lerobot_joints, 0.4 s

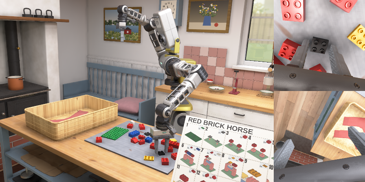R joints 156 4 -131 59 -22 106 -141, 399 -63 536, 0 0 -100, 0 100 0, 110. L joints 67 104 -105 78 105 -56 -108, 192 658 29, 0 0 -100, 97 24 0, 41. Torso joints 467. Base. Camera 393 1793 618, -6 -97 -24, -100 5 3
{"right_j1.pos": 155.9, "right_j2.pos": 4.3, "right_j3.pos": -131.1, "right_j4.pos": 59.3, "right_j5.pos": -21.5, "right_j6.pos": 106.1, "right_j7.pos": -140.7, "right_grip.pos": 100, "left_j1.pos": 67.4, "left_j2.pos": 104.2, "left_j3.pos": -105.0, "left_j4.pos": 78.2, "left_j5.pos": 104.9, "left_j6.pos": -55.6, "left_j7.pos": -107.8, "left_grip.pos": 37, "t1.pos": 466.5, "forward.pos": 0.0, "left.pos": 0.0, "turn_left.pos": 0.0}

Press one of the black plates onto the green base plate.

{"right_j1.pos": 155.9, "right_j2.pos": 4.3, "right_j3.pos": -131.1, "right_j4.pos": 59.3, "right_j5.pos": -21.5, "right_j6.pos": 106.1, "right_j7.pos": -140.7, "right_grip.pos": 100, "left_j1.pos": 67.4, "left_j2.pos": 104.2, "left_j3.pos": -105.0, "left_j4.pos": 78.2, "left_j5.pos": 104.9, "left_j6.pos": -55.5, "left_j7.pos": -107.7, "left_grip.pos": 1, "t1.pos": 466.5, "forward.pos": -0.2, "left.pos": -0.1, "turn_left.pos": 0.0}
